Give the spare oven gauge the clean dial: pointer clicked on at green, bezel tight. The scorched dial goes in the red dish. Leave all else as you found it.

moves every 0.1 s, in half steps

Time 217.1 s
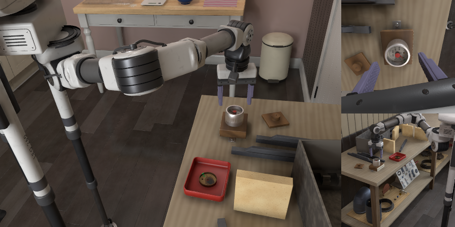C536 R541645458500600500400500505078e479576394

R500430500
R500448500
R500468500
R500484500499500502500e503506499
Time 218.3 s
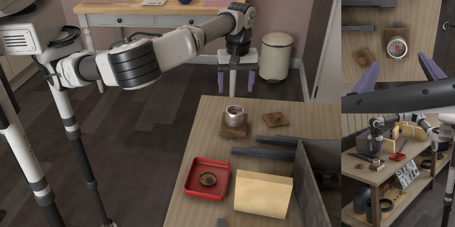C536 R541634458499600500400499505078e478573395

hold
hold
hold
hold
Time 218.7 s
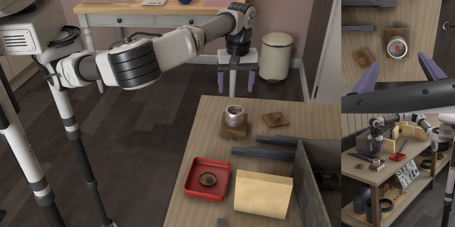C536 R541634458499600500400499505078e478573395

done
